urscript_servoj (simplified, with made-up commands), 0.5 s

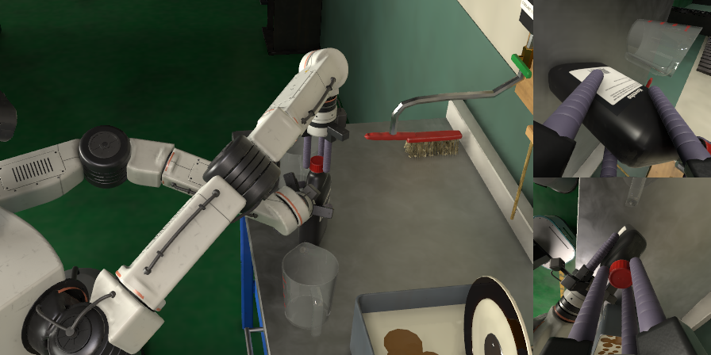R joints 120 10 37 41 110 105 -126, 790 -199 223, 0 0 -100, 95 32 0, 38. L joints 97 -20 69 51 -99 -94 68, 780 -189 103, 79 26 -56, 30 63 71, 78. Torso joints 691. Camera -372 -929 1233, 63 48 -61, 61 -79 1
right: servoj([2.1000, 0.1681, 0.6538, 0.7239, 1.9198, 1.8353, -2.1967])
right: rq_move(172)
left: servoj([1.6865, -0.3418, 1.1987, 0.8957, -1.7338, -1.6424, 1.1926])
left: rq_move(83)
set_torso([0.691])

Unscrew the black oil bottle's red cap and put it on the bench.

right: servoj([2.0931, 0.1688, 0.6822, 0.7021, 1.8822, 1.8675, -2.5904])
right: rq_move(188)
left: servoj([1.6862, -0.3456, 1.1958, 0.8920, -1.7341, -1.6479, 1.1902])
left: rq_move(92)
